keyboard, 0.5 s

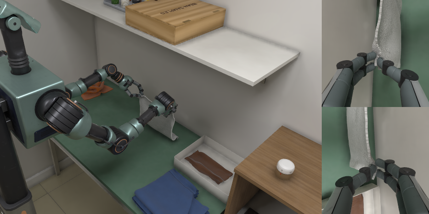R 95 993 1363, 18 73 66, 55 -63 55, 0, tips 0 -6 146, 12 8 148, -12 6 148. L -85 1008 1549, 73 68 6, -54 63 -55, 0, tips 0 10 146, 12 -6 148, -12 -6 146. Base. Camera 1243, 2 58 81, 100 -4 0

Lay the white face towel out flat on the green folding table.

R> a21 f27 s21 k2 j2 L> a20 f25 s20 k2 j2
